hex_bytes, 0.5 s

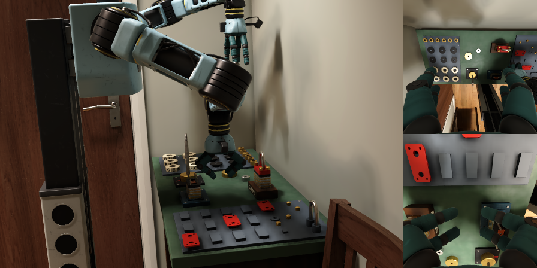R 33 428 1358, -1 100 0, -99 -1 -14, 32, tips 19 -24 109, 19 24 109, -19 24 109, -19 -24 109. L 108 113 1636, 0 100 0, 14 0 -99, 112, tips 19 66 131, 19 -66 131, -19 -66 131, -19 66 131. Base. Camera 1305, -1 21 98, 100 5 0

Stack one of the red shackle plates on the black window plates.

B3944C97F80580181CB708008008008008008008008008008008008008018047FF800800800000800800800800800800800800800800800800800800800
